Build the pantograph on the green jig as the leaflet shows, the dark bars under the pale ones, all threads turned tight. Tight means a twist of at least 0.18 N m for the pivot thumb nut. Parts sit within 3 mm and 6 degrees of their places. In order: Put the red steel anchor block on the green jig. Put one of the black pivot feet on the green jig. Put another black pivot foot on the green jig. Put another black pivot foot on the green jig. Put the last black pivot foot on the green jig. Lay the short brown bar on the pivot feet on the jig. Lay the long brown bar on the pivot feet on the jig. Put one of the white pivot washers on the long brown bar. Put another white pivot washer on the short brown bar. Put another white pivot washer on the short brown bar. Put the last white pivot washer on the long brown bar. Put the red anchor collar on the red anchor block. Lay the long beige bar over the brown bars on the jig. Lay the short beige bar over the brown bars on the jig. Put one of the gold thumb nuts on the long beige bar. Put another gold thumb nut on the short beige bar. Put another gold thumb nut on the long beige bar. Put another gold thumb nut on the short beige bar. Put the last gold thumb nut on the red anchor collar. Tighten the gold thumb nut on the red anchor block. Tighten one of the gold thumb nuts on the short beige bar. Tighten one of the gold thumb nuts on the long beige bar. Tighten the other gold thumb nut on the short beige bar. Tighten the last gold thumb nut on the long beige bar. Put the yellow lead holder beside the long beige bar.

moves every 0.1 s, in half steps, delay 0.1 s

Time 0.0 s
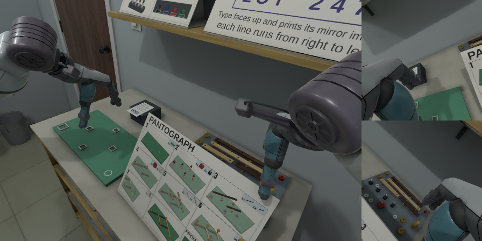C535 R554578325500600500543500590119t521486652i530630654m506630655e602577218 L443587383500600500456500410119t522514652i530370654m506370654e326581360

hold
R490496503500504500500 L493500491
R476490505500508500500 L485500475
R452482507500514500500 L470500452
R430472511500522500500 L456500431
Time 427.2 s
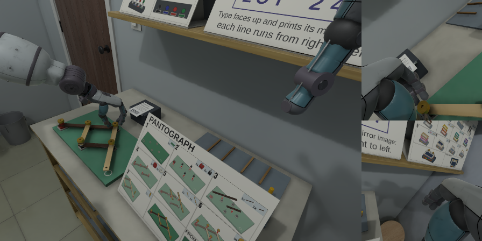C535 R549521296500600500600500507119t521486652i530630654m506630655e565496192 L433635434500600500422500437027t521466653i534418654m509418654e321524377

L500502500500442500500
L502500501502436500500
L504500499502424500500
L504500499500410502500
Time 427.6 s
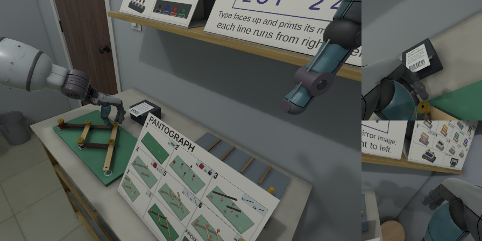C535 R549521296500600500600500507119t521486652i530630654m506630655e565496192 L433635434501600499454500411027t521466653i534418654m509418654e321529378

L504500499500400502500
L502502500499398502500
L501502498499422504500
L501502498499460506500
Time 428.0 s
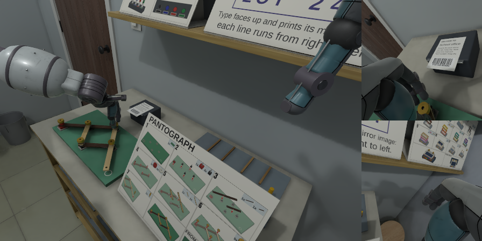C535 R549521296500600499600500507119t521486652i530630654m506630655e565496192 L434635434503600499521499402027t521466653i534418654m509418654e329540386

hold
hold
hold
L500500500
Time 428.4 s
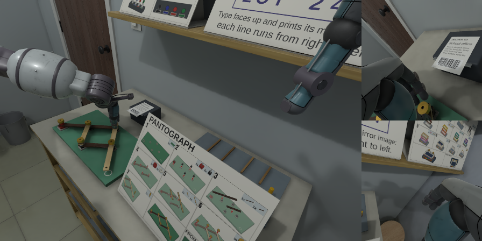C535 R549521296500600500600500507119t521486652i530630654m506630655e565496192 L434635434501600499530499405027t521466653i534418654m509418654e333545389

L500500500500500500500
hold
L500500500
hold
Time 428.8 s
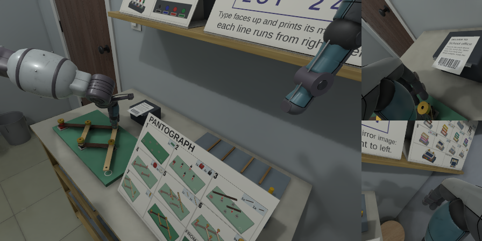C535 R549521296500600499600500507119t521486652i530630654m506630655e565496192 L434635434500600500530499405027t521466653i534418654m509418654e333545389

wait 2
Lt500499500i500501500m500501500
Lt500496500i500504500m500504500
hold
Lt500496500i500504500m500504500
Lt501500500i500499500m500499500
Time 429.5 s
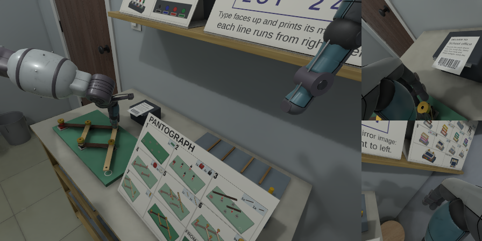C535 R549521296500600500600500507119t521486652i530630654m506630655e565496192 L434635434500600499530499405021t521463653i534422654m509421654e333545389

Lt501495498i499502499m500501499
Lt501489497i499504498m500503498
Lt501488496i499506498m500505498
L500500500500510500500t501489497
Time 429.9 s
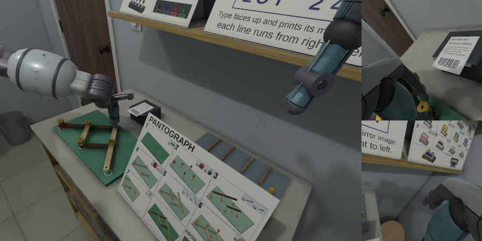C535 R549521296500600500600500507119t521486652i530630654m506630655e565496192 L434635434500600499530499405018t521461652i533423654m509423653e333545389

L500500500500546500500i499505499
L498500500500584500500e443440456
L498498500500604498500
L496498501499604496500
